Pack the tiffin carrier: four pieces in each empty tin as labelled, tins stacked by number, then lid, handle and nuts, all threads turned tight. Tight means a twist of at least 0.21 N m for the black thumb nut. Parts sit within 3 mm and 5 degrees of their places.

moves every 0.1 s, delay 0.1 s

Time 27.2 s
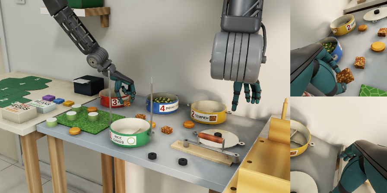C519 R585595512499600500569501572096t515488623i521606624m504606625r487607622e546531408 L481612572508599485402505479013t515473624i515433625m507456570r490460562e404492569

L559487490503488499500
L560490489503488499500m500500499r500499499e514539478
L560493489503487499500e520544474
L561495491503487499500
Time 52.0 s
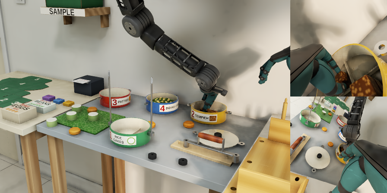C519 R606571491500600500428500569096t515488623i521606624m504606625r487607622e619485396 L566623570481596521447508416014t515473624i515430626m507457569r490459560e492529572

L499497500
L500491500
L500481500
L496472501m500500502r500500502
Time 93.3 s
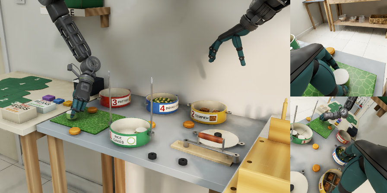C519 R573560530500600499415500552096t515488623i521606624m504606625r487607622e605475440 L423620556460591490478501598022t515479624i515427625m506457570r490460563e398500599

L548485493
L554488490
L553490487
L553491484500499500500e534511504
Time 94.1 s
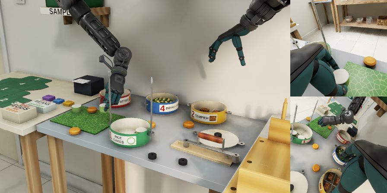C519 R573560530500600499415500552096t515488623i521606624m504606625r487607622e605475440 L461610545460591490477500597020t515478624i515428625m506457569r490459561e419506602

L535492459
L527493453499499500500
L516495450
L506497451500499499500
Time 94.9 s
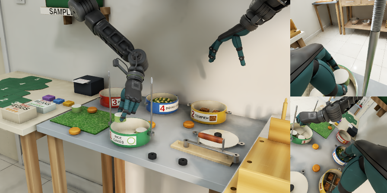C519 R573560530500600499415500552096t515488623i521606624m504606625r487607622e605475440 L477607511461591490475500597020t515478624i515428625m506457569r490459561e435517591

hold
hold
hold
L500509501
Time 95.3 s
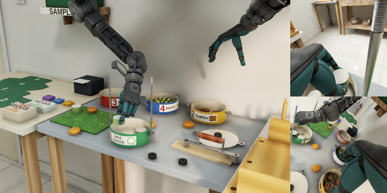C519 R573560530500600500415500552096t515488623i521606624m504606625r487607622e605475440 L476608510461592490475500597020t515478624i515428625m506457569r490459561e435517590

L500520501
L501528500
L501529500500500500500
L500525500
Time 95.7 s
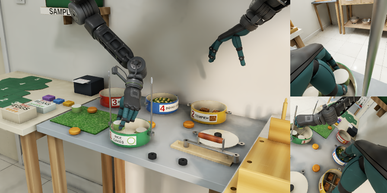C519 R573561530500600499415500552096t515488623i521606624m504606625r487607622e605475440 L476615510461591489475501597020t515478624i515428625m506457569r490459561e436520586

L500518500
L500509500
hold
hold
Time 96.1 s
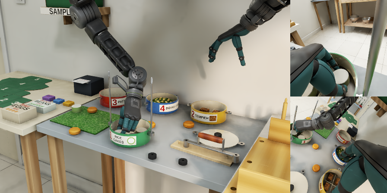C519 R573560530500600499415500552096t515488623i521606624m504606625r487607622e605475440 L476623510461591489475501597020t515478624i515428625m506457569r490459561e438522581

L500500500t500498500m500500499r500500499
Lt500499500i500501500m500500499r500500499
Lt500501500i500499500m500500501r500500501
Lt500503500i500496500m500500501r500500501
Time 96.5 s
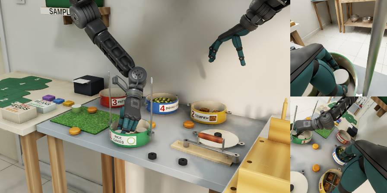C519 R573560530500600500415500552096t515488623i521606624m504606625r487607622e605475440 L476623510461591489475501597021t515478624i515428625m507457568r490459561e438522581

Li500497500
hold
Lt500502500m500500502r500500502
L500498500m500500503r500501503
L500495500m500500504r500501503
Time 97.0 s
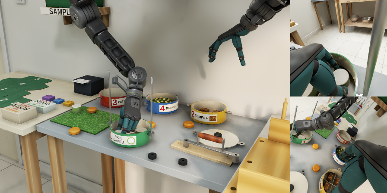C519 R573560530500600499415500552096t515488623i521606624m504606625r487607622e605475440 L476623510461591489475501597025t515481624i515425625m506457570r490459563e438522581

L500484500i500499500
L501474503r500500502e497489518
L506467514501497498500
L511467529502493495500m500500501
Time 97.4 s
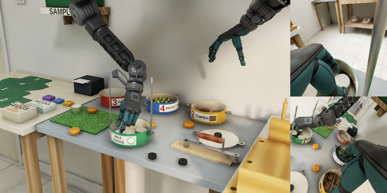C519 R573560530500600500415500552096t515488623i521606624m504606625r487607622e605475440 L476615511461592490475500597026t515482624i515424625m506457574r490460566e437520586

L508474545503487491500
L501484555505482487500
L490491559507479485500
L481493557509479484500
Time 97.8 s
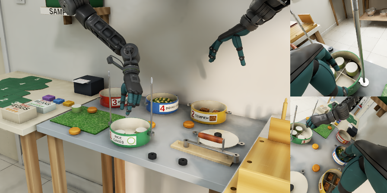C519 R573560530500600500415500552096t515488623i521606624m504606625r487607622e605475440 L479606530478597489456500590026t515482624i515424625m506457574r490460566e424510598

L471496553510479486500
L464497549510480487500e438466497
L458499545511481488500e443466491
L456500542511482489500
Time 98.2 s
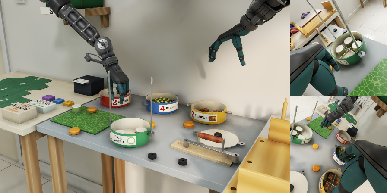C519 R573560530500600500415500552096t515488623i521606624m504606625r487607622e605475440 L468604552499600499431500572026t515482624i515424625m506457574r490460566e396497600

L455502535510484492500
L458503530509486493500
L461504525509488494500
L464504522508489495500
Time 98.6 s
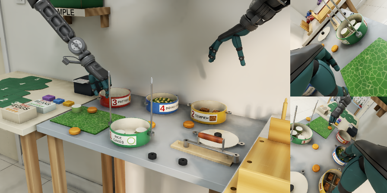C519 R573560530500600500415500552096t515488623i521606624m504606625r487607622e605475440 L451605567510599514417500555026t515482624i515424625m506457574r490460566e377486593

L465504519508490496500
L464505520508490496500
L457509520509488496500
L456512520510487497500
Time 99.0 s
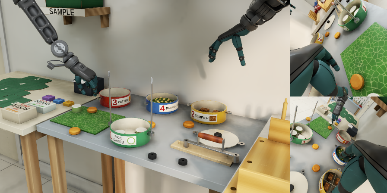C519 R573560530500600499415500552096t515488623i521606624m504606625r487607622e605475440 L436606576513596527409500542026t515482624i515424625m506457574r490460566e367481583

L466515513509489498500
L481514507506493498500
L492508503
L497502501501499500500
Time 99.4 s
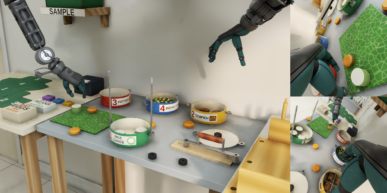C519 R573560530500600499415500552096t515488623i521606624m504606625r487607622e605475440 L424612581512592538404500529026t515482624i515424625m506457574r490460566e365482578

L500500500
hold
L500502498t500505500i500496500
L498505493
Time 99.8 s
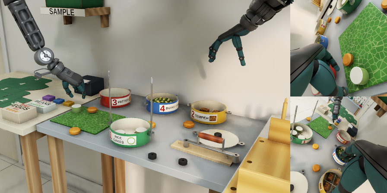C519 R573560530500600499415500552096t515488623i521606624m504606625r487607622e605475440 L423612581511592539404500529027t515482624i515424625m506457574r490460566e365482578

L498509489
L498513489
L498515494
L499516497
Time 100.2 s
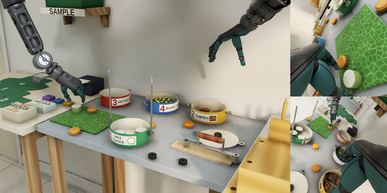C519 R573560530500600499415500552096t515488623i521606624m504606625r487607622e605475440 L422616577512592538404500529033t515487624i515420625m506457574r490460566e365485576

L500516499
L500515499
L500512500
hold
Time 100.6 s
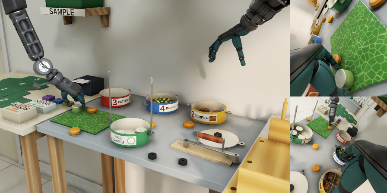C519 R573560530500600499415500552096t515488623i521606624m504606625r487607622e605475440 L422622577512592539404500529033t515487624i515420625m506457574r490460566e368491574

hold
hold
hold
Lt500495500i500503500
Lt500494500i500505500
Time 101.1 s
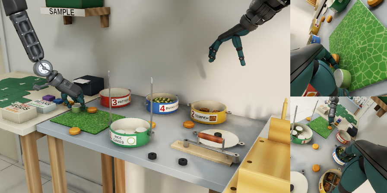C519 R573560530500600499415500552096t515488623i521606624m504606625r487607622e605475440 L422623577511592538404500529033t515487624i515420625m506457574r490460566e368492574

Lt500494500i500505500
Lt500496500i500505500
Lt500496500i500505500
Lt501500500i500502500
Lt501497499i501503499m500500499r500500499
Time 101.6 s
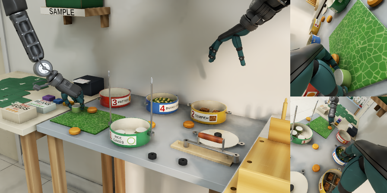C519 R573560530500600499415500552096t515488623i521606624m504606625r487607622e605475440 L422623577511592538404500529024t515480625i515426625m507457574r490460566e368492574

Lm500500497r500500497
Lt500495500i501504500
L502490500i500504500m500500497r500500497
L506478500m500500497
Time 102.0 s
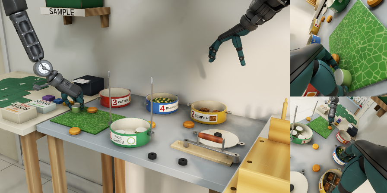C519 R573560530500600499415500552096t515488623i521606624m504606625r487607622e605475440 L422623577511592538404500529022t515480624i516427625m507457572r490460563e368492574

L519469498500499500500t500495499i500505499r500499498
L535466495500498500500
L542469492500494500500
L538475491500490499500e492502478
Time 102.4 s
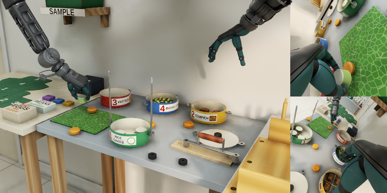C519 R573560530500600500415500552096t515488623i521606624m504606625r487607622e605475440 L432610576510592539404500527021t515479624i515428625m507457569r490459561e364485574

L533480491500488499500e495506480
L536479490501486500500e500510485
L543475487501482500500e505517486
L547474480500479501500
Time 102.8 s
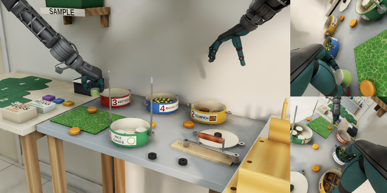C519 R573560530500600500415500552096t515488623i521606624m504606625r487607622e605475440 L447601572504591540400500508021t515478624i515428625m507457569r490459561e362487567

L549473475499478501500
L548474471499481500500
L546475468500486500500
L542477463500492500500
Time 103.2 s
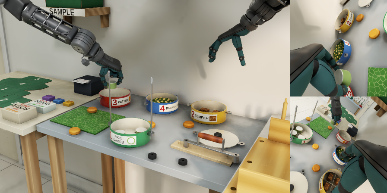C519 R573560530500600499415500552096t515488623i521606624m504606625r487607622e605475440 L467590561492592539402500479020t515478624i515428625m507457569r490459561e367500556

L538480458
L532487452e522522465
L524497447e522518464
L516510447e519513466
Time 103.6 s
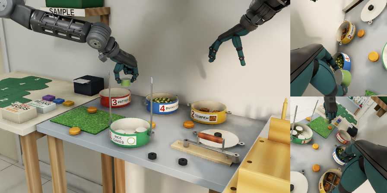C519 R573561530500600499415500552096t515488623i521606624m504606625r487607622e605475440 L482583543490592539403500475020t515478624i515428625m507457569r490459561e377511540

L506526451e517509471
L499539461e516507480
L497548474e517509488
L497546486e516510495
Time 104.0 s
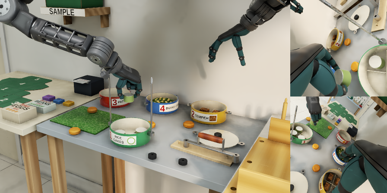C519 R573560530500600499415500552096t515488623i521606624m504606625r487607622e605475440 L484597523490592539403500475020t515478624i515428625m507457569r490459561e386517527

L498536494
L499522498
L500510500
hold
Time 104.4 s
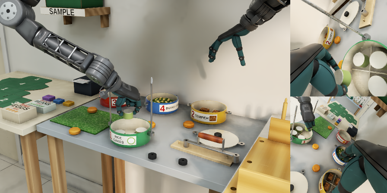C519 R573560530500600499415500552096t515488623i521606624m504606625r487607622e605475440 L484608522490592539403500475020t515478624i515429625m507457569r490459561e389519526

hold
hold
L500509500
L500520500
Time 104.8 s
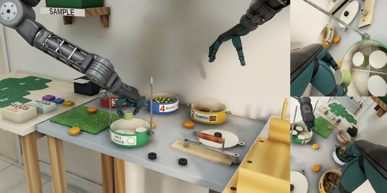C519 R573560530500600500415500552096t515488623i521606624m504606625r487607622e605475440 L483608522490592539403500475020t515478624i515429625m507457569r490459561e390519527

L501527500
L501529500
L500525500
L500518500
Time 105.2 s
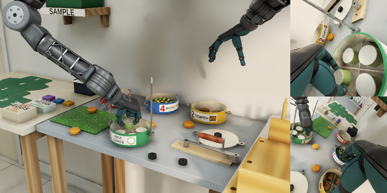C519 R573560530500600499415500552096t515488623i521606624m504606625r487607622e605475440 L484619522490592539403500475020t515478624i515429625m507457569r490459561e394522526

L500509500
hold
hold
hold
Lt499498500i500502500
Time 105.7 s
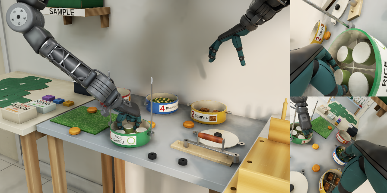C519 R573560530500600499415500552096t515488623i521606624m504606625r487607622e605475440 L484623522490592539403500475020t515478624i515429625m507457569r490459561e397523526

Lt500501500i500501500
Lt500502500i500498500
Lt500503500i500497500
hold
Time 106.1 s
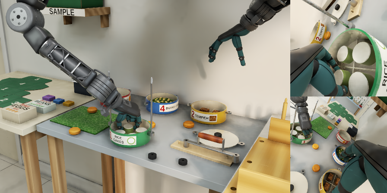C519 R573560530500600499415500552096t515488623i521606624m504606625r487607622e605475440 L484623522490592538403500475023t515480624i515427625m507457569r490459561e397523526

Li500499500
Li500499500m500500502r500501502
Lt500501500m500500504r500501503
L500499500i500499500r500501504
L500498500m500500503
L500493500
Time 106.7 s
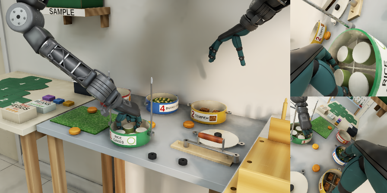C519 R573560530500600499415500552096t515488623i521606624m504606625r487607622e605475440 L484622521490592538403500475026t515482624i515425625m507457573r490460565e397523526

L500486500
L500478500
L500472499
L501474497
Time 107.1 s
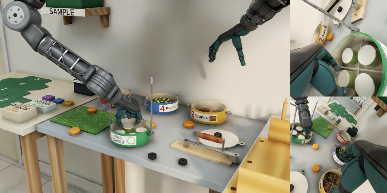C519 R573560530500600500415500552096t515488623i521606624m504606625r487607622e605475440 L484617521490592538403500475026t515482624i515425625m507457574r490460566e394522526

L501481494
L501490494
hold
hold
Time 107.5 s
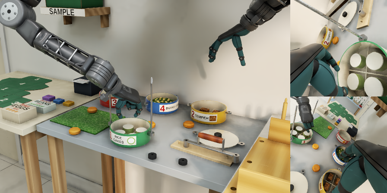C519 R573560530500600499415500552096t515488623i521606624m504606625r487607622e605475440 L484609520490592538403500475026t515482624i515425625m507457574r490460566e391519525

hold
L502489501t500506500i500494500
L505477504e494496503
L511467510498500499500e493496506
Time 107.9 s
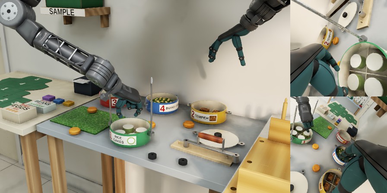C519 R573560530500600499415500552096t515488623i521606624m504606625r487607622e605475440 L484607520490592539403500475028t515483624i515423625m507457574r490460566e390519525

L519464519494500498500e494499510
L526474530486500496500e497504522
L530489538479501494500e503508538
L528509541475502493500
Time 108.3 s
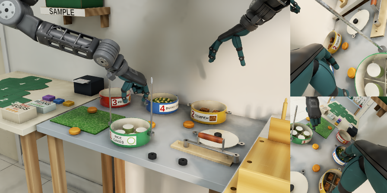C519 R573561530500600499415500552096t515488623i521606624m504606625r487607622e605475440 L493594528494597525403500475034t515488624i515419625m507457574r490460566e388520534

L523526538475502492500
L515537531478501493500
L510540524483501495500
L505535515489500497500
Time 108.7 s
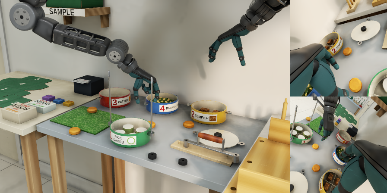C519 R573560530500600500415500552096t515488623i521606624m504606625r487607622e605475440 L502605541504600494403502477035t515488624i515419625m507457574r490460566e395523553

L502526508
L500514501498500500500
hold
hold
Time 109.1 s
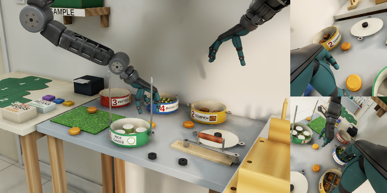C519 R573560530500600499415500552096t515488623i521606624m504606625r487607622e605475440 L503614544505599487403502477035t515488624i515419625m507457574r490460566e398524555

hold
L501506493
L502513488
L503520487
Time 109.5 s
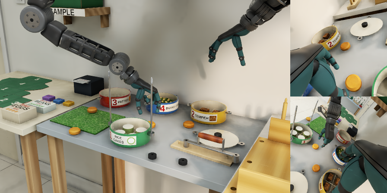C519 R573560530500600500415500552096t515488623i521606624m504606625r487607622e605475440 L503615544505599487403502478035t515488624i515419625m507457574r490460566e398524555

L502523492
L501521497
L500516499
L500508500
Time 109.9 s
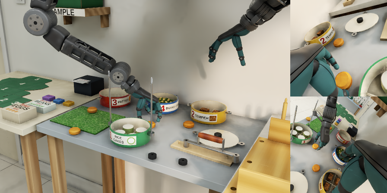C519 R573560530500600499415500552096t515488623i521606624m504606625r487607622e605475440 L504624540505599486403502478035t515488624i515419625m507457574r490460566e403527550

hold
hold
hold
Lt500494500i500505500
hold
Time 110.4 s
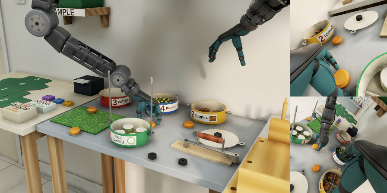C519 R573560530500600500415500552096t515488623i521606624m504606625r487607622e605475440 L504626540505599486403502478034t515488624i515419625m507457574r490460566e404527549

Lt500494500i500505500
Lt500496500i500504500
Lt500497500i500504500
Lt501500500i500501500
Lt500497500i500503500m500500499r500500499
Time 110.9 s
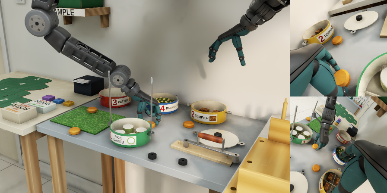C519 R573560530500600499415500552096t515488623i521606624m504606625r487607622e605475440 L504626539505599486403502478025t515481624i515425625m507457574r490460566e404527549

Lm500500497r500500498
L499494501500498500500t500495499i501504499r500500497
L498482502500495500500t500495499i501505499m500500497
L491474511500488500500m500500497r500499498
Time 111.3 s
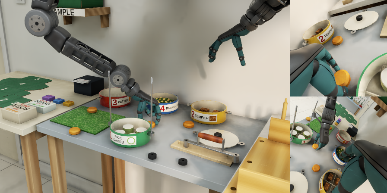C519 R573560530500600500415500552096t515488623i521606624m504606625r487607622e605475440 L504625540505599486403502477024t515481624i515426625m507457571r490460564e403527549

L481473527500479500500
L472477540500474500500m500499499r500499498e471486472
L469481548500473500500e476487475
L470484553501473500500e483489478
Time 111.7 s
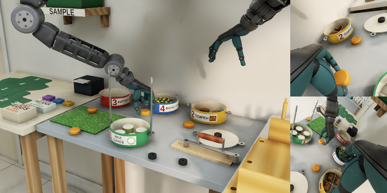C519 R573561530500600499415500552096t515488623i521606624m504606625r487607622e605475440 L497614549508599488412502452024t515480624i515426625m507457569r490459561e393523540

L472486553501474500500e489491481
L474487554501474500500e495494485
L476488555500475500500e500498488
L477489556500475500500e504501491
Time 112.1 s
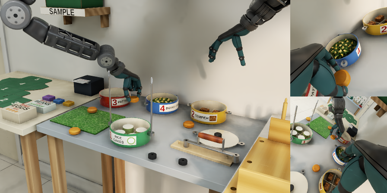C519 R573560530500600500415500552096t515488623i521606624m504606625r487607622e605475440 L486608572512599492436502423024t515480624i515426625m507456569r490459560e387519533

L478490556500475500500e509505494
L481493556501475500500e516509495
L483498554501474501500e523513497
L487505544500477501500e528514497
